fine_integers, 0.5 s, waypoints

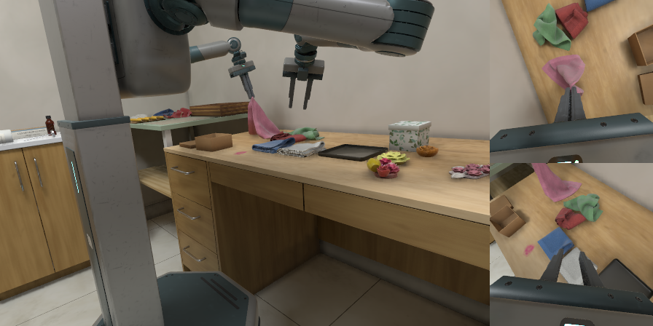R 543 -111 907, 30 47 -83, 65 -73 -18, 40. L 711 347 946, 20 -16 -97, -96 17 -23, 3. Base. Camera -282 -832 962, 60 77 -23, 77 -63 -9
54331,-11106,90688,-25532,-8961,-6432,3988,71145,34671,94600,-19452,23594,-3903,270,0,0,0

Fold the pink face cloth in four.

53925,-9564,91521,-24207,-9656,-7801,3988,67671,33880,103151,-22563,20332,-5318,335,2,-2,-2
